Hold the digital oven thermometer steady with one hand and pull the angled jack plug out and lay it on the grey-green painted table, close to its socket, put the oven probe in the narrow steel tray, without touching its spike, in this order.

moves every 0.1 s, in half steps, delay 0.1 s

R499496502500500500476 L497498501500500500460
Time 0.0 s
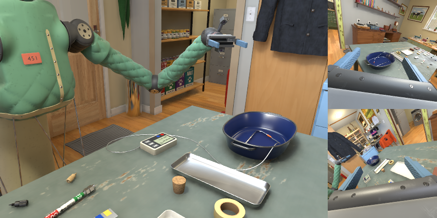C520 R439527312595507529525532409110e310606351 L566526499523507403403499477110e485597626

R502498511497498501500 L491500495502498501460
R510502527494494506500 L480504485505496504460
R523506552487490513500 L460512469513494506460
R533512577482486517500 L440522452520492511460
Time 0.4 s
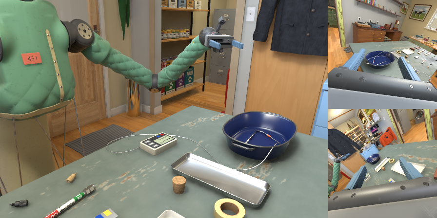C520 R441528315594511531527530409086e309605350 L563527496524510404403498475076e485596627

R539516591477482520500e514464471 L428526444523488512471e522468503
R542520594476480521500e524462468 L425530441525488515500e527478484
R543522593475480523500e530458468 L424532443525488515500e532486469
R540524594475480523500 L424532443525488513500
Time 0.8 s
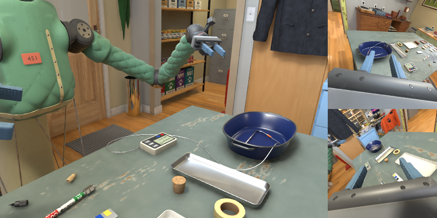C520 R450532334586531540535520408086e311597345 L548533483530529409406494467040e489590628

R538528593476480521500 L424532445525488513500
R536530592476480521500 L424532445525488515500
R538530593475480523500e566472478 L422534444525488515500
R537532591476480521500e577478484 L423534447525488513500
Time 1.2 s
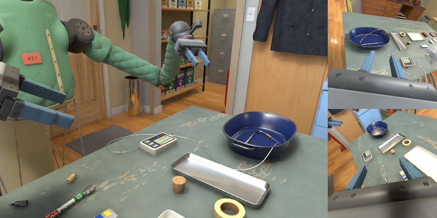C520 R459539354573552544546510412086e318589338 L532541471534548420410492457040e497588618

R537536591476480521500e584482488 L423536447525488513500
R536536588476480521500e589484492 L424536445525488515500
R536538586475480523500e594484496 L424538445525488515500
R537542584478480522500e596490503 L425540447525490515500
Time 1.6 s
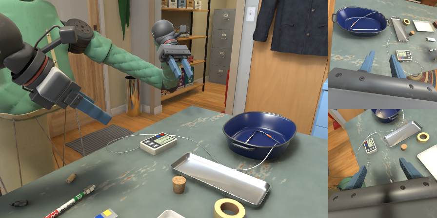C520 R467548372556571543558503418086e334584335 L516549459536566433416492447040e505589598

R536544582478480522500e596494509 L427542448525490515500
R534546579476482521500e597496514 L427544448525488515500e526486399
R535550577480486516500 L431546447525488513500e539448422
R537556578488490511500 L433550448525488513500e545426435
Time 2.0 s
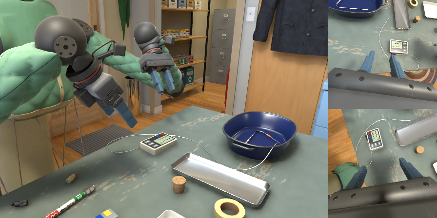C520 R475559389538585536568500427086e354582336 L500560447533580450422494438040e511588575

R539562572494494506500 L441558450525488515500e541420440
R540566564 L450564454523490514500e534424444
R533560551 L468560464519490513500e525436458
R522546535 L485544476513492511500e517452474
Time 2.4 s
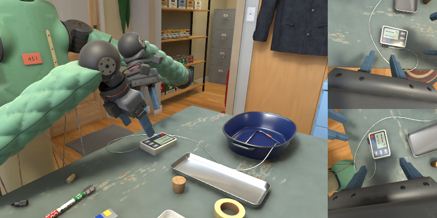C520 R484573404533588534571500430086e366587342 L489573436530590468428499431040e520571561

R510526520 L493526489508496507500e510470489
R503508509 L496508499
L497498501
L499498502
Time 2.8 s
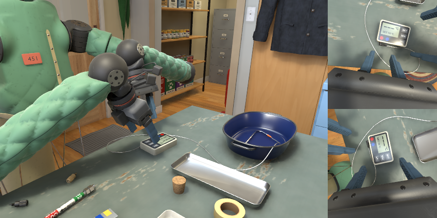C520 R486578407533588534571500429086e368591345 L487578433527593474430500429040e522563557

hold
hold
R499496502
R499494504 L499494504
hold
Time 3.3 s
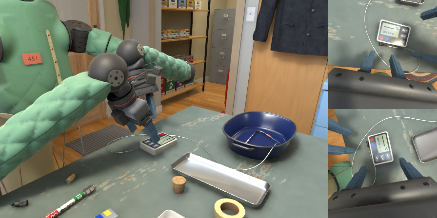C520 R486578407533588534571500429086e368591345 L488578433527593474430500429040e522564557

R497494503
hold
R499496502
R501500503 L500498500
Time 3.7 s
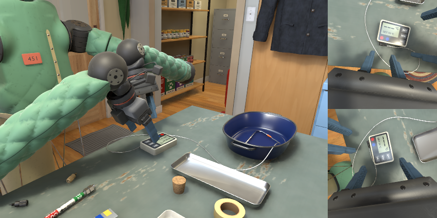C520 R486578407533588534571500429086e368591345 L488578434527593474430500429040e522563557

R503506503 L501502498503500503500
R506514506 L503508497506500506500
R511528510499498502500 L506520494509500510500
R514536513 L506530496513500513500e503490492
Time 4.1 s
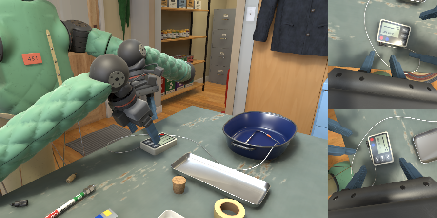C520 R487580408533588534571500429086e368592346 L488579433525594476430500429040e522564556

R514534515 L505530497509500510500e509470499
R509528516 L505522497504500506500e505486504
R507524511500500500500 L503518497e499506502
R504500495 L500496500500500500500
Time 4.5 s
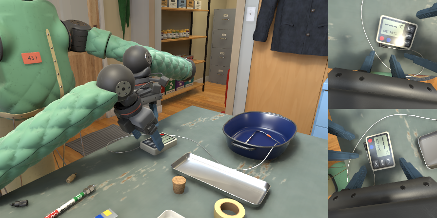C520 R489586410532588533572500430086e369594348 L489585432518597482430500429040e523560555

hold
hold
R501498498 L499500497
hold
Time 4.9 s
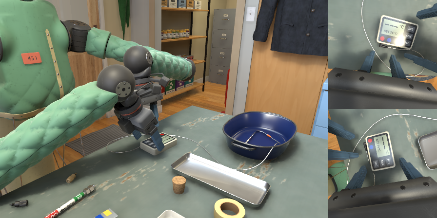C520 R489586410533589533571500430086e369594348 L489585432518597482430500429040e523560556

Re501494496
Re498484489
R499498497e495476484
hold
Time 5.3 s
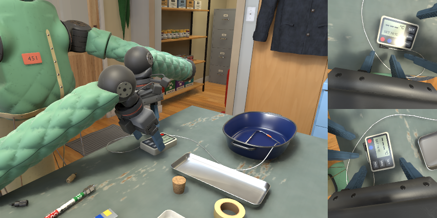C520 R490586410532589533571500430086e369593347 L490585432518597482430500429040e523560556

R498498499e494468479 L498496499
hold
R496496501500500500468e507524517 L497498501
R496500507 L497502503
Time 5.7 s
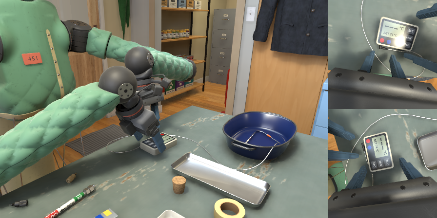C520 R490586409532589533571500430086e368589344 L490585431518597482430500429040e523560556

R501510511 L497508501
R502494494 L500498500
R502492494500500500500 L499488502
hold
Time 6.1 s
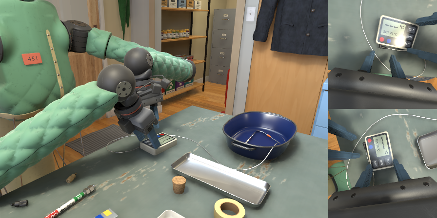C520 R490585409532589533571500430054e369592346 L490585432518597482430500429040e523561555

hold
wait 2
R499498502e498478487
Re493454470
Re493444466
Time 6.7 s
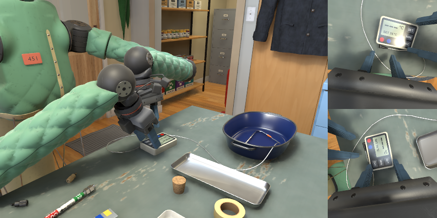C520 R490585409533588533571500430054e368590345 L490585432518597482430500429040e523560555

Re494444468
Re493444470
Re497454478
hold
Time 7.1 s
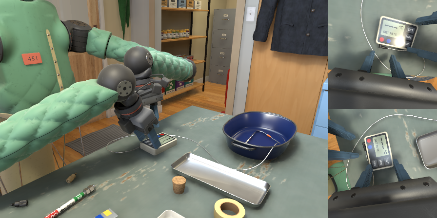C520 R490585409533588533571500430054e366577337 L489585432518597482430500429040e523560556

hold
hold
hold
R499498502500500500532 L499500502
L501504503
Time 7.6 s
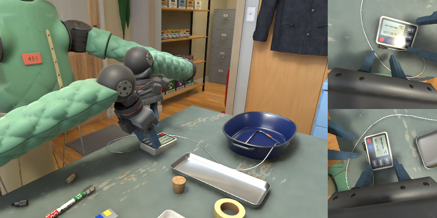C520 R490585409533588533571500430054e365574336 L489585432518597482430500429040e523560556

L501506503501500503500
L501504503
L500502500
R499498504
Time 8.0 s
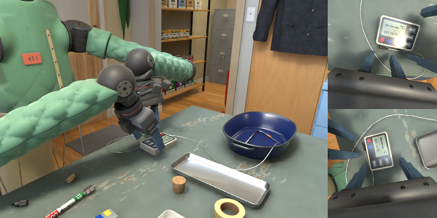C520 R490585409533588533571500430086e365574336 L490587432517597483430500429040e523561556

R500504506
R501512509
R501514511
R501512511
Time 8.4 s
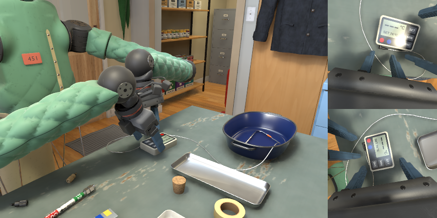C520 R490587410533588533571500430086e366575336 L490587431517597483430500429040e523561556

hold
R501500504501500498500
hold
hold
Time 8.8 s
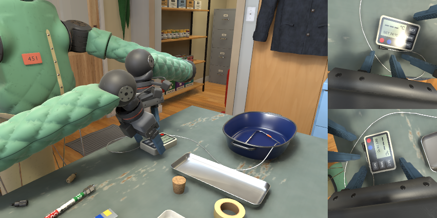C520 R490589411533588534571500430086e365576337 L490587431517597483430500429040e523561556

R500496500499500502468 L499502502
L499510502
L502514501
L504514499
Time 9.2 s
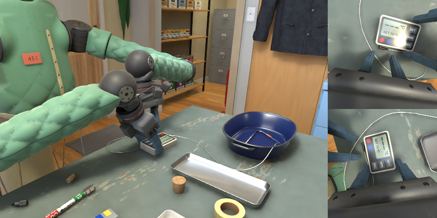C520 R490589411532588534571501430065e366576337 L490588431517597483430500429040e523561556

L506508496
L507502492
L507498492
L506498496
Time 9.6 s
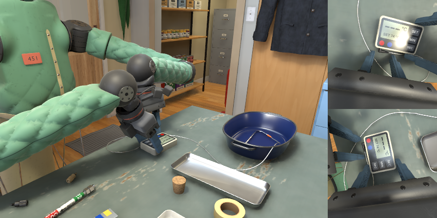C520 R490589411533588534571500430065e366576337 L491591430517597483430500429040e523563555

L504496499
R499496504 L502496501
R499496504498500499500
hold
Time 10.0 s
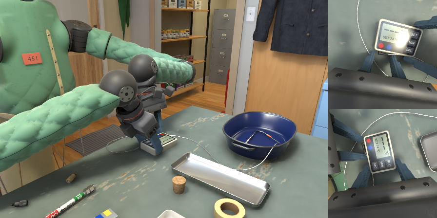C520 R491589411533588533571500430065e366576337 L492591429517597483430500429040e523562555

hold
L499498502500498500460
hold
hold
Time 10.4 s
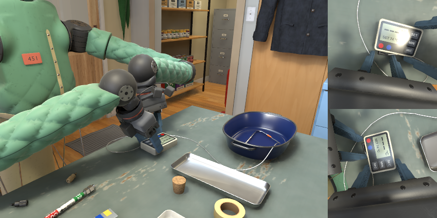C520 R491588411533588533571499429065e366576337 L492591429517597483430500429030e523562555

hold
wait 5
L496496505
L493496508
L488496511
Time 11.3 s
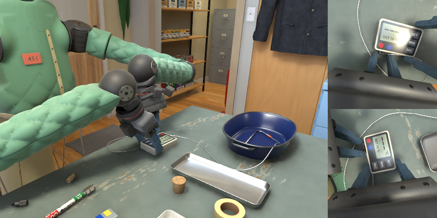C520 R490588411533588533571500430065e366576337 L492591430517597483430500428024e523562555

L484496516
L483496520
L483496524503500503500
L491494527508500507500
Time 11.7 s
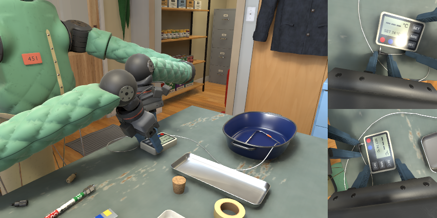C520 R490589411533588533571500430065e366576337 L489591432517597483430500428024e523563557

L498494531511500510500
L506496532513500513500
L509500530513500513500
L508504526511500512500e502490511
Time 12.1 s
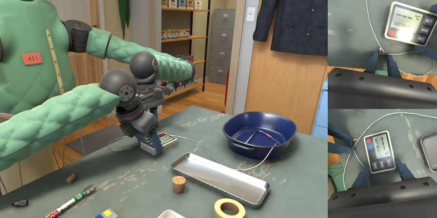C520 R490589411533588533571500430065e366576337 L490590438509599491430500428024e523562559

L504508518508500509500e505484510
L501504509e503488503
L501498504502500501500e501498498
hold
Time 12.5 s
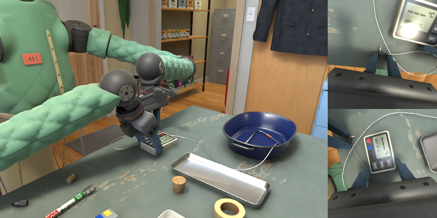C520 R490589411533589533571500430065e366576337 L491592441504600496430500428024e524559562

hold
R499498502500500500521 L497498501500500500515
hold
hold
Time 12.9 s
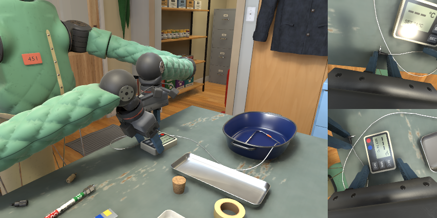C520 R491589411533588533571500430084e366576337 L491592442504600497430500428026e524559562

L499498502
hold
hold
R497494501 L499496502
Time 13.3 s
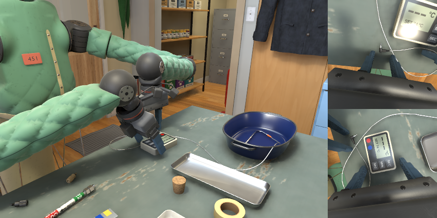C520 R491589411533588533571500430086e366576337 L491592442504600496430500428039e524559562

R492484497 L499490502
R485470493 L502480501
R473450487 L508456501e513452500
R460434482 L520434503e516428501
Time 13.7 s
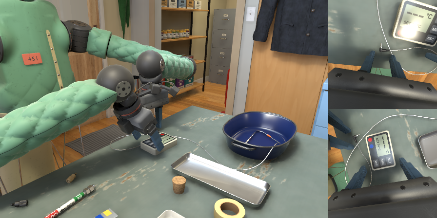C520 R488585410533588533571500430086e365575336 L491589441504600497430500429039e524558562

R446430484 L543422504496504499500e511440510
R439432488 L564424505493510496500e508458522
R435438493 L583436505491514495500
R431444498 L594450504491514495500
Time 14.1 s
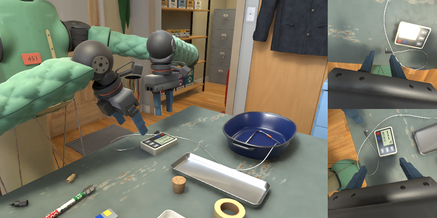C520 R477570406533588533571499430086e358568331 L502574442506600493427500432039e527545565

R425448502 L604460504489516494500
R423452503 L607468502488518492500
R431462504 L606476504488516492500
R443472506 L607480502490516492500
